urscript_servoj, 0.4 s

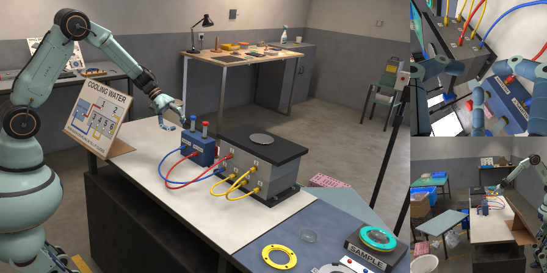R joints 5 22 108 -73 47 -39, 522 -225 1079, 26 -73 -63, 14 68 -72, 41, tips 0 -28 133, 25 14 133, -25 14 133. Torso joints 298. Base. Camera -312 -1240 1612, 64 66 -40, 74 -67 7
servoj([0.0889, 0.3781, 1.8789, -1.2664, 0.8236, -0.6825])
rq_move(181)
set_thumb([0.000, -0.028, 0.133])
set_index([0.025, 0.014, 0.133])
set_middle([-0.025, 0.014, 0.133])
set_torso([0.298])
set_base([0.000, 0.000, 0.0000])

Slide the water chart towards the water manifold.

servoj([-0.0661, 0.3352, 1.7033, -0.8006, 1.1482, -0.7999])
set_thumb([0.000, -0.029, 0.132])
set_middle([-0.024, 0.014, 0.132])
set_base([0.000, 0.000, 0.0005])
